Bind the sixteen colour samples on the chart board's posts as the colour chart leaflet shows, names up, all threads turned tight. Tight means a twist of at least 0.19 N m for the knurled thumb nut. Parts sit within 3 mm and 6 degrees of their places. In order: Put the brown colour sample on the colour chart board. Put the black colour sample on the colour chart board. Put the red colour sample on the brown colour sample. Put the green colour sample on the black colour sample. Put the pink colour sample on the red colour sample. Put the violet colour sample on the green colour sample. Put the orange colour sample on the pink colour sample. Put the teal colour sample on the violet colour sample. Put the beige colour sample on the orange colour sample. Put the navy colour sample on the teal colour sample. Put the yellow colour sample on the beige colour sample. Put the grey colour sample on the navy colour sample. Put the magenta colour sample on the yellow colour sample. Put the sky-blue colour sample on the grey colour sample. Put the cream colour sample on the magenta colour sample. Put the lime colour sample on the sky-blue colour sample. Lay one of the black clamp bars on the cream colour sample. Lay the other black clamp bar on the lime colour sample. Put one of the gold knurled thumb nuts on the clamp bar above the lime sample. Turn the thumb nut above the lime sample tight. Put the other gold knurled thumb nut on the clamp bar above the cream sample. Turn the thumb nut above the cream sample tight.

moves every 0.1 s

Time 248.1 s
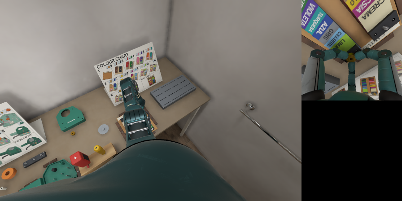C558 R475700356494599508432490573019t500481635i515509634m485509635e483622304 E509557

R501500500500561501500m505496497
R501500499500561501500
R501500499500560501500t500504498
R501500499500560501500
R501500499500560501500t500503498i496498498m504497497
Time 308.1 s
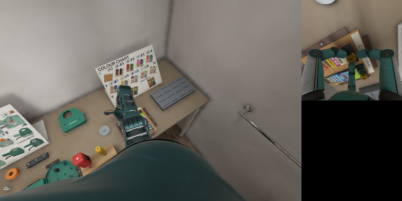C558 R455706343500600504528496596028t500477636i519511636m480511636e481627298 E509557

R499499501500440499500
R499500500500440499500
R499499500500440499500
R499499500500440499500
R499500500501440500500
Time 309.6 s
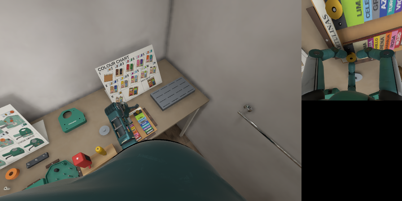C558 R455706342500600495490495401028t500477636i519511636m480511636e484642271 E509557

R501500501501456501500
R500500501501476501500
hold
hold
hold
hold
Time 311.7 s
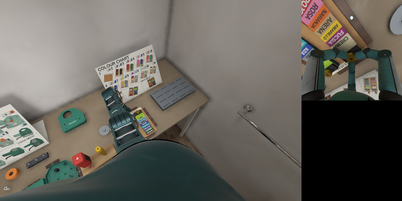C558 R455706343498600503428496569019t500481635i515509635m485509635e471620300 E509557

R501500500500560501500
R501500500499560501500i496497497m503498498
R500500500499561501500
R500500500500561501500i496497497
R500500499501561501500t500503498
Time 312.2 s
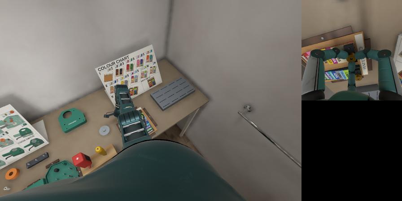C558 R456706343502600503530496595020t500481635i515509635m485509635e480624300 E509557

R500500499501561501500i496497498
R500500499500560501500i496497497
R500500499500560501500
R500500499501561501500
R499500499501561500500
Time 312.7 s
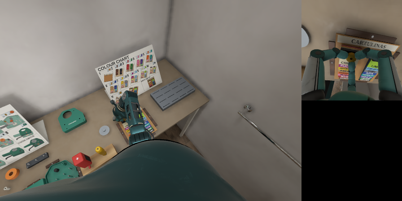C558 R456706343505600499599496514020t500481635i515509635m485509635e488638283 E509557

R499500499501560500500
R499500499501558500500t500504498i496496497m504497497
R499500499502554500500i496496497m504497497
R499500500502543500500i496496497m504497497
R499499501502522500500i496496497m503497497
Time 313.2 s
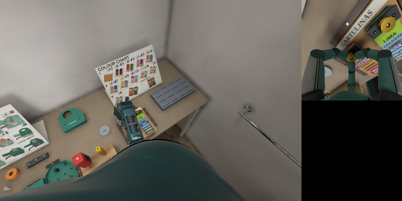C558 R456706342502600496566496425020t500481635i515509635m485509635e489644270 E509557

Ri496496497m503497498
Ri496496497m503497498
R499499501500500500500i496496497m503497498
Ri496496497m503497498
R500500500i496496497m503497497
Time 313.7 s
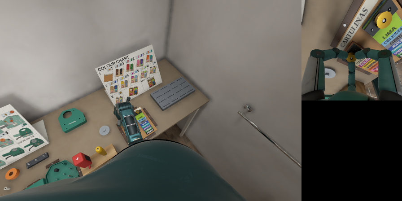C558 R455706343502600496562496422020t500481635i515509635m485509635e489644269 E509557

Ri496496497m503497498
R500499500500499500500t500502499i498498499m501499499
R500499500500497499500t500499500i500500501m500500501
R500499499500484499500i501501500m499501500
R501500499500465500500t500498500i502501500m499501500
R501500500500451500500i502501499m498501499
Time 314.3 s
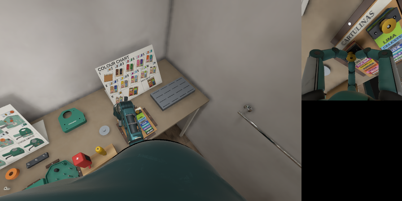C558 R455706342504600497580496440023t500479636i517510636m484509635e489643271 E509557

R501500501500444500500t500499499m498501500
R501500501500441501500
R500500502500440501500
R500500502500439500500t500500501i501501501m499501501
R500500501499440500500t500500501
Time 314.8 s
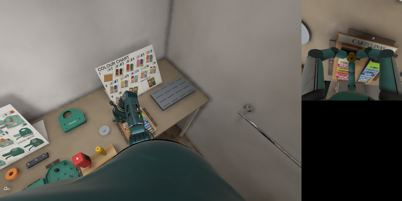C558 R456706343504600502590496543026t500478635i518511636m482510635e487636287 E509557

R500499501499440500500
R500499501500440500500
R499499501500440500500
R499500501500440499500m499501500
R499500501500440499500
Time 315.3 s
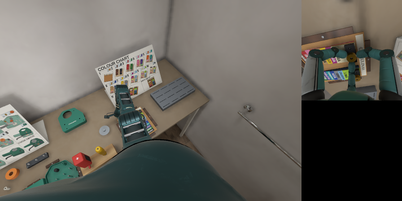C558 R455706343499600504502496600027t500478636i519511636m481511636e477622302 E509557

R499499500500440499500
R499499500500439499500
R499500499501440500500
R499500499501440500500
R500500499501440499500
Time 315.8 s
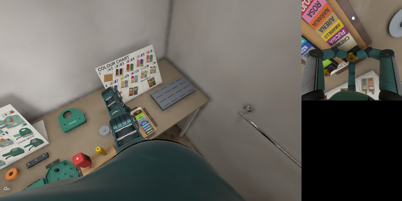C558 R455706343495600501411495546028t500478636i519511636m480511636e471624296 E509557

R499500500501439500500
R499501499501439500500
R500501499501440500500
R500500499501440500500
R500500498501439500500
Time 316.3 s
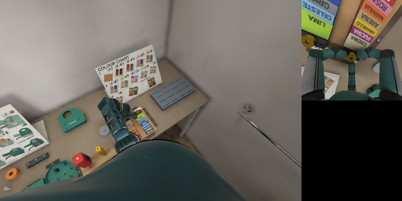C558 R455706343497600496420495440028t500478636i519511636m480511636e477637279 E509557

R501500498501440501500
R501500499501442501500
R501500500501444501500
R500500500501450501500
R500500501501470501500
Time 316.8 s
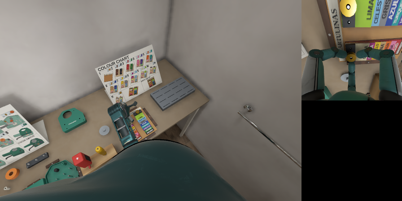C558 R455706342501600495511495401028t500478636i519511636m480511636e486644269 E509557

hold
hold
R501500500500500500500
hold
hold
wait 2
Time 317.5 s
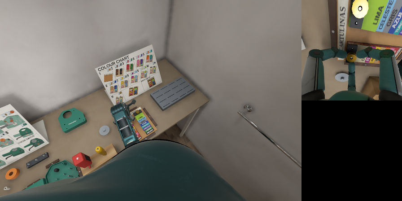C558 R455706343501600496521496402028t500478636i519511636m480511636e487644268 E509557

R500501499500502500500t500504500i497498500m504498500
R500501499500506500500t500505498i494497497m506497497
R499500499499523500500t500502500i498499500m501499500
R499500499499542500500i499499499m501500500
R499500500500553500500t500505497i494497496m505497497
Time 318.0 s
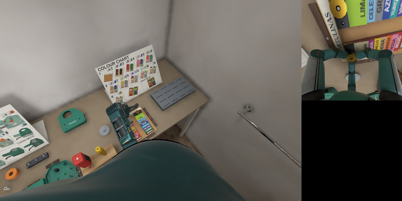C558 R455706342499600495478495403022t500480636i516509636m483510635e485643270 E509557

R499500501500558499500t500509494i488493492m511494493
R499500501500560499500t500510493i487493491m512493491
R499499501500560499500t500508495i489494493m509495494
R499499501500560500500t500507496i491494494m508495495
R499499501500560500500t500506497i492495495m507496496
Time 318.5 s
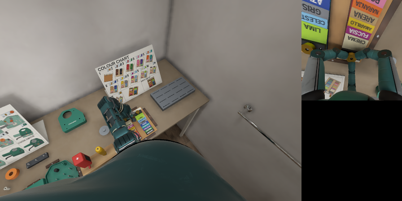C558 R455706343495600499403495476019t500481635i515509635m486508634e475635282 E509557

R500499501500561500500i493496496m506497497
R500499501499560500500t500505497i494496496m505497497
R500499501499560500500t500504497i494496497m504497497
R500499501499560500500t500504498i495497498m504498498
R500499501500560500500i496497498m503498498
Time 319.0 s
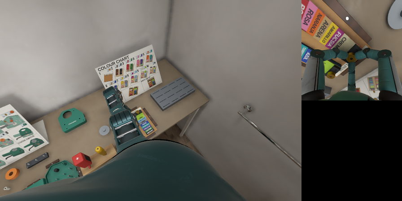C558 R455706343497600503436496577019t500481636i515509635m485508635e471621300 E509557

R500499500500560500500t500504498
R500499500499560500500m503498498
R500500500499560501500t500503498i497497498m503498498
R500500500500560501500
R501500499500560500500
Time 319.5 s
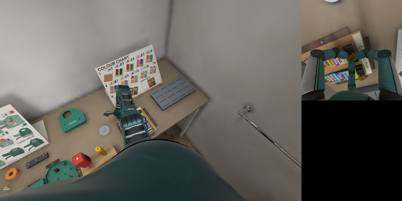C558 R455706343502600504541496591020t500481636i515509636m485509635e480625299 E509557

R501500499500560500500i497497498
R501500499500560500500i497497498
R501500499500560500500i497497498
R500500498500560500500
R500500498500560500500
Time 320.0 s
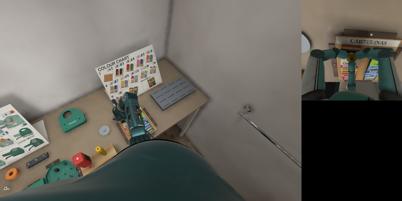C558 R456706343505600499600495503020t500481636i516509636m485509635e488638283 E509557

R500500498500560500500
R500500499501557500500
R499500499501555500500i496497498m503497498
R499499499501542500500
R499499500501522500500i496497497m503497498
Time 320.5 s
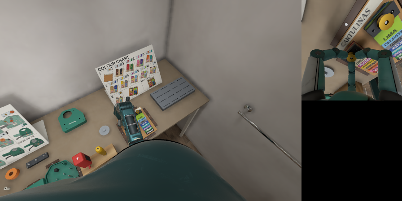C558 R455706342502600496563496423020t500481636i516509636m485509635e489644270 E509557

hold
Rt500502499i498498498m500499499
Ri499498499m500499499
Rt500501499i499499499
R500499499500498499500t500500499i499500500m501500500
R501500499500487499500t500499500i501500500m499500500
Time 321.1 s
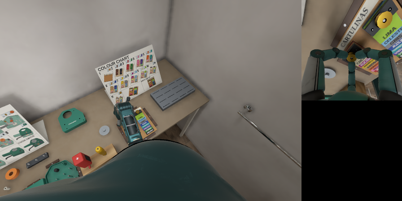C558 R455706343502600497563496422021t500480636i516510636m484509635e489644269 E509557

R501500500499468500500t500498500
R501500500499453500500t500498500i502501499m498501500
R501500501500445501500
R501500501500442501500t500499500
R501500502500441500500
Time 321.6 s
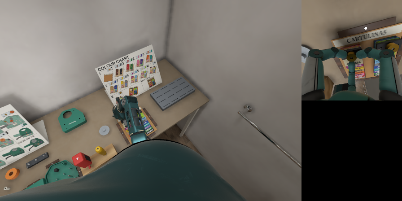C558 R456706343504600500600496494026t500478636i519511636m483510635e489640279 E509557

R500500502500441500500m499501500
R500500501500440500500i501500501m498501501
R500499501499440500500
R500499501499441500500
R499499501500441500500
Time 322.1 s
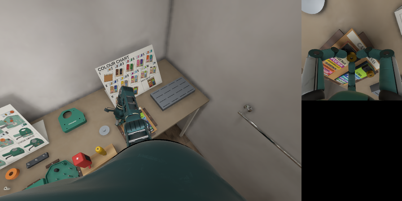C558 R456706343502600504550496586028t500477636i519511636m481511636e482628296 E509557

R499500501500440500500
R499500500500440499500
R499499500500440499500
R499499500500441499500
R499499500500441500500
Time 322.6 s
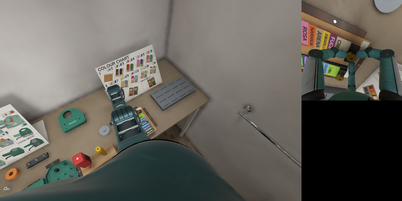C558 R455706344497600503445496583028t500477636i519511636m481511636e472619302 E509557

R499500499500441500500
R499500499501440500500
R499501499501440500500
R499501499501441500500
R500500499501443500500
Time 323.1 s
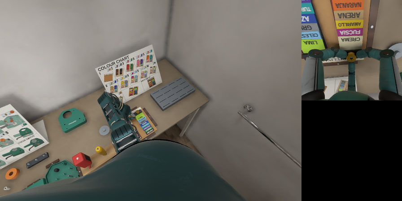C558 R455706343495600498401495489028t500477636i519511636m481511636e473631288 E509557

R500500499502451500500
R500500499502464500500
R500500500501481500500
hold
hold
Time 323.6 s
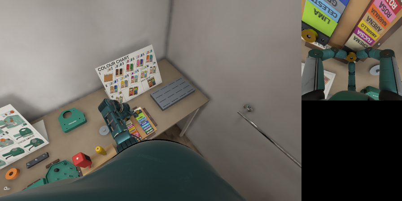C558 R455706343497600497421496438028t500477636i519511636m481511636e477638279 E509557

hold
hold
R500500499500502500500t500504500i497498500m502499500
R500501499500507500500t500505500i496498500m504498500
R500501500500526500500i496498500
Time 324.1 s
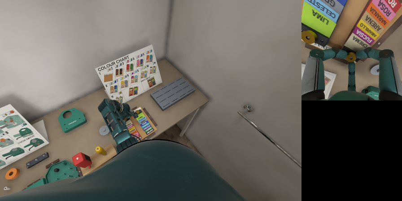C558 R455706343497600498418496442024t500479636i517510636m482510636e477638279 E509557

R500501501499547501500t500501499i498499498m501499499
R499501501499558500500t500507495i491495493m509495494
R499500501500560499500t500512491i483490486m516491487
R501499501500560499500t500514491i482490486m517490487
R501498501499560500500t500513492i484491488m515492488
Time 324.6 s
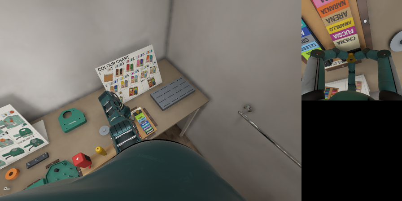C558 R455707343496600502407496537017t500481635i514508634m486508634e471626294 E509557

R501498500499560500500t500512493i486492490m513492490
R502498500499560500500t500511494i487492491m512493491
R502498500500560500500t500510494i488493492m511493492
R501498500500560500500i489493492m510494492
R501499499500559501500t500509495i490494493m509494493
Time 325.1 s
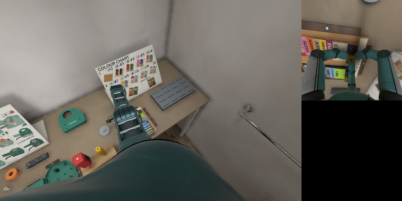C558 R455706343500600504492496600017t500481635i514508635m486508635e476620303 E509557

R501499499500560501500t500508495i491494493m509494493
R501499499500560501500i491494494m508495494
R501499499500559500500i492494494
R500500498500559500500m507495494
R500500498500560500500t500507495i492495494m507495494
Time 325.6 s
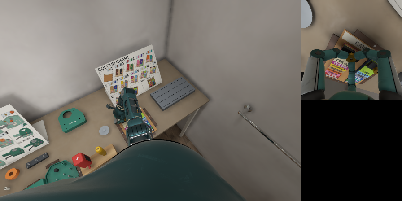C558 R456707343504600501585496552018t500481635i514508635m486508635e486634289 E509557

R500499498501560500500i492495494m507495494
R500499498501560500500
R499499499501560500500
R499499499501557500500
R498499500501549500500i492494494m508494494
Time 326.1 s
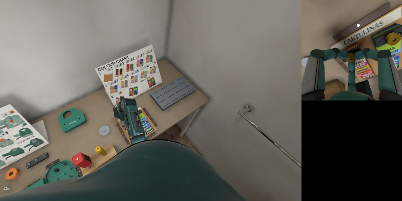C558 R455707342503600497586496448018t500481635i514508635m486508635e489643273 E509557

R498499500501538499500
R499499500501521499500t500508495i492494494m508494493
R499499500501508499500i492494494m508494493
Ri492494494m508494493
Ri492493494m508494493
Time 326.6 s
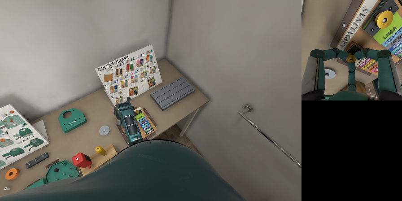C558 R455707342502600496562496421018t500481635i515508635m486508635e489644269 E509557

Rt500506496i494495495m506495495
R499498500500499499500t500502499i498498499m502498499
R499497500500497499500t500499500i501500500m499500500
R500498500501493500500t500499500m499501500
R500499500501486500500t500498499i501500499m498501499
R501500499500470499500t500498499i501500499
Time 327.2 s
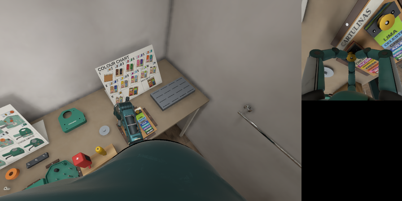C558 R455706342502600497570497429022t500479635i517510636m484509635e489644270 E509557

R501500500500454499500
R501500501500445500500t500499500
R501500502500442500500
R501500502500440500500t500501500
R500500501499439500500t500501500
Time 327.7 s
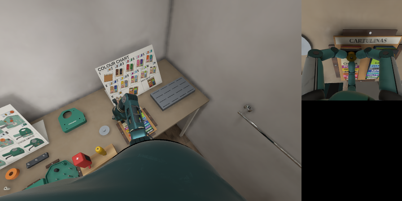C558 R456706343504600501598496519025t500478635i518510635m483510635e488638282 E509557

R500500501499440500500
R500499501500441500500
R499499501500447500500i501500500m499501501
R499499500499457500500
R500499500499474500500
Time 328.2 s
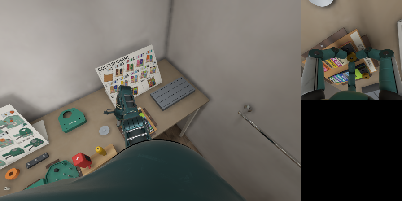C558 R455706343501600504537496593025t500478635i518510635m483510635e481626298 E509557

R500499500500490500500m499501500
R500500500500498500500t500499501i501500501m499501501
hold
Rm499501501
hold
hold
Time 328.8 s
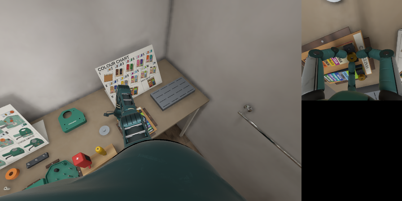C558 R455706343501600503529497596027t500478636i519511636m481511636e480625299 E509557

hold
R500500501
hold
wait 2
R500501500500502500500t500504500i496498500m504498500
R500501500500504500500t500505500
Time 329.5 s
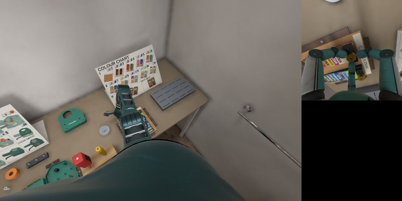C558 R455706344501600504530496595026t500478636i518511636m481511636e480624300 E509557

R501501499500508500500i496498500m504498500
R501501500500514500500t500501500i498499499m502499499
R501501501500527499500t500508495i488493491m511494492
R501501501500541499500t500514489i480488482m519489483
R500500499500547500500t500517487i478487480m522487480
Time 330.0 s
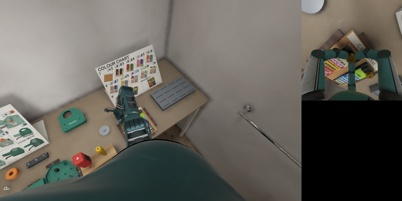C558 R456707344503600503565496576018t500482635i514508635m485509635e484630295 E509557

R500500498500548501500t500514490i481489483m521488482
R500499498500549501500t500513491i482489484m520488483
R500499498500549500500t500512492i482490486m519489485
R500499498500549500500i483490486
R500499499501549500500t500511493i483491487m518490486
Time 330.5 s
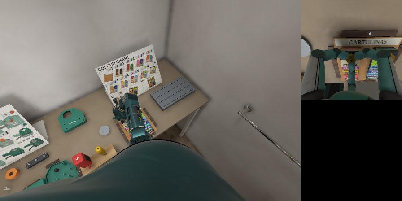C558 R456707343504600499600496497018t500483634i514508635m485509635e489639280 E509557

R499499499501549500500i484491487
R498499499501548500500i485491488
R498499499500543500500m517490487
R497499500500536500500
R497499501501522500500
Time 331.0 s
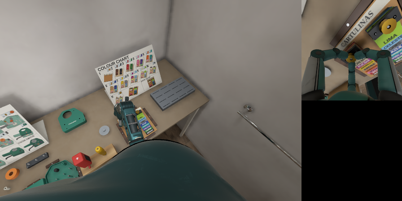C558 R455707343502600496568496427018t500482635i515509635m485509636e489643270 E509557

hold
hold
R499500500500501500500t500509493i484491488m515491487
hold
Rt500509494i484491489m515492488
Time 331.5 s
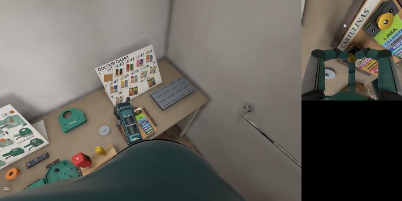C558 R455707343503600497563496422018t500483635i516509635m485508636e489644270 E509557

Rt500507496i488493492m511493491
Rt500502499i495497498m504498498
Rt500499500i500500501m499500500
R500500500t500499500i501500500
Rt500498500i501501500m499501500
Rt500497499i502501499m498501499
Rt500494500i505503499m494503499
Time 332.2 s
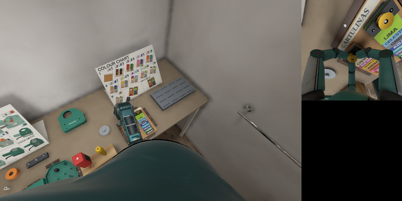C558 R455707343502600497562496422023t500480635i518510636m483510636e489644270 E509557

Rt500489501i511506500m489506500
Ri509505501
Ri505503501
hold
Rt500499500
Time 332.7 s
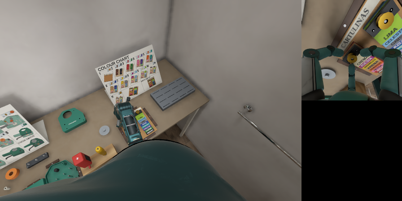C558 R455707343502600497562496422046t500469636i527516636m473516636e489644270 E509557

R500498500
R500490500
R498481499
R490474494500496499500
R479472487499492498500
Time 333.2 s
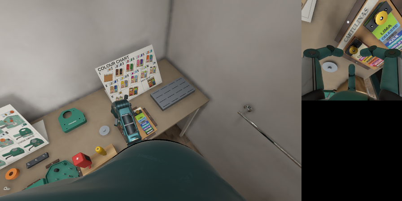C558 R452698341503600497565496424046t500469636i527516636m473516636e488644269 E509557

R465477478499489499500
R454483472498487500500
R449488469498486501500
R450491471499486501500
R457494475500488501500
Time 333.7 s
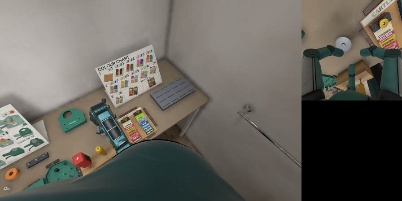C558 R428690326504600497581495442046t500469636i527516636m473516636e481643267 E509557

R465496480500490502500
R475498486500492502500
R484499492501493501500
R493500496
R498500499500499500500
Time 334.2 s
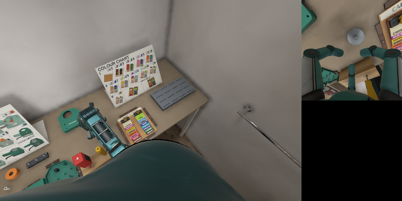C558 R418689321503600498588496452046t500469636i527516636m473516636e477642267 E509557

hold
hold
hold
hold
hold
